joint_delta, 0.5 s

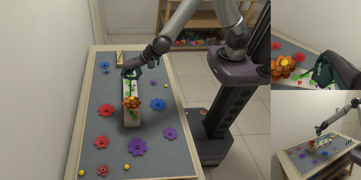R joints 9 39 36 100 92 -36 -80, 619 141 199, 10 4 -99, 97 -22 9, 0, tips 18 35 106, 19 53 108, 6 45 63, -10 43 56, -22 42 51. Torso joints 727. Base. Camera 646 812 819, -6 -69 -72, -100 6 2

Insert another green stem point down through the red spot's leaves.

R491512490506471503533500t500504498i501496498m500500500r500500500l500500500 B500500500
